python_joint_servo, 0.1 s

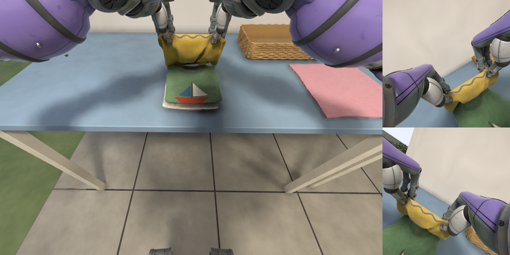R joints 120 37 -66 107 43 -73 62, 651 -62 167, 37 18 -91, 92 9 39, 1, tips 16 34 125, 22 50 126, 2 50 124, -13 47 121. L joints 125 38 -72 107 45 -71 65, 651 59 167, 37 -18 -91, -92 9 -39, 2, tips 16 -35 125, 22 -52 126, 5 -53 126, -13 -48 122. Torso joints 250. Base. Head 0 52. Camera 207 0 325, 62 0 -79, 0 -100 0
right.servo_j([2.101, 0.654, -1.149, 1.865, 0.745, -1.279, 1.082])
right.gripper.move(0.001)
right.move_thumb(0.016, 0.034, 0.125)
right.move_index(0.022, 0.050, 0.126)
right.move_middle(0.002, 0.050, 0.124)
right.move_ring(-0.013, 0.047, 0.121)
left.servo_j([2.186, 0.671, -1.258, 1.862, 0.777, -1.231, 1.143])
left.gripper.move(0.002)
left.move_thumb(0.016, -0.035, 0.125)
left.move_index(0.022, -0.052, 0.126)
left.move_middle(0.005, -0.053, 0.126)
left.move_ring(-0.013, -0.048, 0.122)
torso.move(0.250)
base.move(0.000, 0.000, 0.000)
head.move(-0.001, 0.907)

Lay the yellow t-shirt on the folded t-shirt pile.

right.servo_j([2.081, 0.680, -1.144, 1.941, 0.724, -1.302, 1.115])
right.gripper.move(0.000)
right.move_thumb(0.020, 0.071, 0.107)
right.move_index(0.019, 0.027, 0.114)
right.move_middle(0.004, 0.041, 0.120)
left.servo_j([2.171, 0.696, -1.255, 1.937, 0.754, -1.258, 1.180])
left.gripper.move(0.000)
left.move_thumb(0.019, -0.073, 0.107)
left.move_index(0.018, -0.028, 0.114)
left.move_middle(0.005, -0.042, 0.120)
left.move_ring(-0.012, -0.047, 0.122)
